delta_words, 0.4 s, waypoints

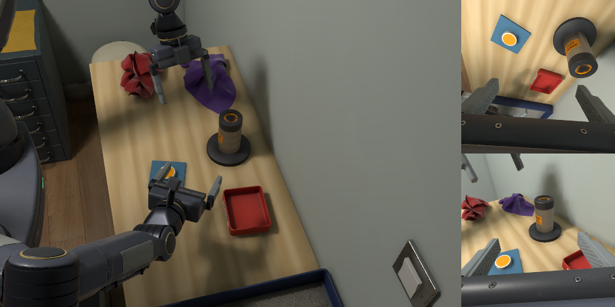R -38 941 705, 29 26 92, 95 -3 -30, 110. L -62 877 906, 23 89 -40, 88 -1 47, 110. Base. Camera 1917, 4 77 63, 100 -5 0

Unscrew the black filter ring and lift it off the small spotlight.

R right 40 down 40 away 80 tipnear 3 ccw 3 tipleft 1 L right 50 down 20 tipaway 19 cw 37 tipright 6 B500500500
